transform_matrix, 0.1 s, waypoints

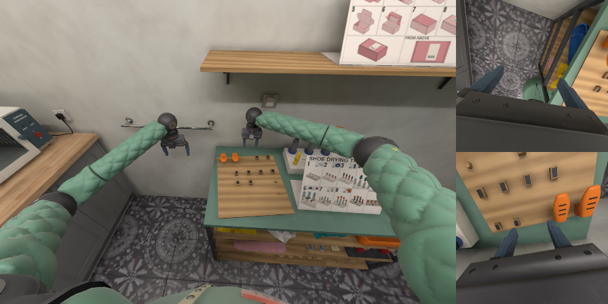R 873 -83 986, 0 0 -100, -12 99 0, 61. L 759 331 1006, 0 0 -100, 6 -100 0, 110. Base. Camera 149 8 1635, 71 4 -70, 6 -100 0
right matrix: -0.992 -0.124 -0.003 0.873 -0.124 0.992 -0.001 -0.083 0.003 -0.001 -1.000 0.986; gripper: 0.061
left matrix: 0.998 0.060 -0.003 0.759 0.060 -0.998 -0.002 0.331 -0.003 0.002 -1.000 1.006; gripper: 0.110
base: 0.000 0.000 0.000

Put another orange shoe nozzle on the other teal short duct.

right matrix: -0.994 -0.113 -0.006 0.868 -0.113 0.994 -0.004 -0.020 0.007 -0.003 -1.000 0.952
left matrix: 0.998 0.056 -0.002 0.760 0.056 -0.998 -0.003 0.331 -0.003 0.002 -1.000 1.006
